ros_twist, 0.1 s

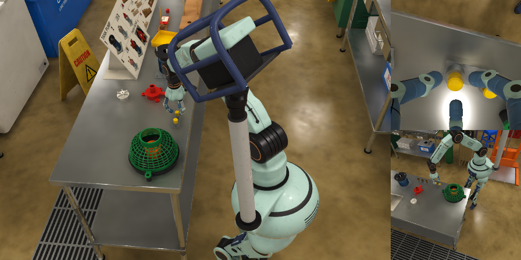R 527 -152 876, 0 0 -100, -26 97 0, 38, tips 0 -27 147, 23 13 147, -23 14 147. Base. Camera -429 855 2169, 45 -53 -72, -80 -60 -5

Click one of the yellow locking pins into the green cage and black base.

twist: {linear: {x: 0.005, y: 0.002, z: -0.034}, angular: {x: 0.00, y: 0.00, z: 0.00}}
gripper: {position: 0.038}
thumb: {thumb_x: 0.000, thumb_y: 0.000, thumb_z: 0.000}
index: {index_x: 0.000, index_y: 0.000, index_z: 0.000}
middle: {middle_x: 0.000, middle_y: 0.000, middle_z: 0.000}
cmd_vel: {linear: {x: 0.000, y: 0.000}, angular: {z: 0.00}}
